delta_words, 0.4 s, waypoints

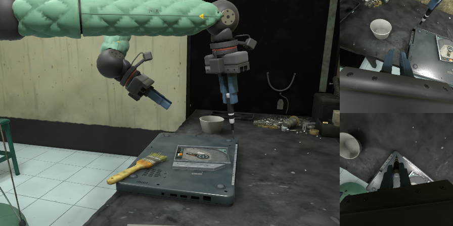R 162 154 794, 16 99 1, 61 -10 -79, 14. L -9 193 904, 81 57 -11, -13 0 -99, 16. Camera 292, 0 24 97, 100 0 0

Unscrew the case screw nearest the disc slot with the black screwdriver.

R left 1 down 4 away 1 tipnear 6 ccw 49 tipleft 1 close 14 L right 1 down 1 tipaway 0
